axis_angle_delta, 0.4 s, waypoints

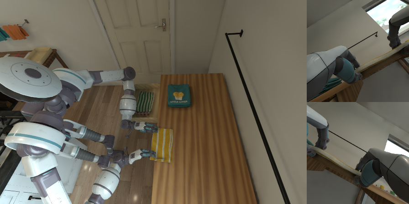R 602 -104 788, 90 11 -43, 43 4 90, 12, tips 22 39 153, 30 72 155, 6 73 155. L 604 83 788, 88 -11 -46, -46 5 -89, 9, tips 22 -43 154, 30 -72 155, 6 -72 155. Base. Camera 764 -411 1886, -14 57 -81, 99 8 -12

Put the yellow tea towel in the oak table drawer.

right position: -0.3 0.0 0.8; rotation: -0.13 0.99 0.01 3.4; gripper: 0.0; thumb: 0.0 0.6 0.0; index: 0.0 -1.0 -0.1; middle: 0.0 -0.9 0.0
left position: -0.4 0.0 0.7; rotation: 0.61 -0.79 0.07 0.7; gripper: 0.0; thumb: 0.0 -0.5 0.0; index: 0.0 1.0 0.0; middle: 0.0 1.0 0.0
base: 0.0 0.0 0.0
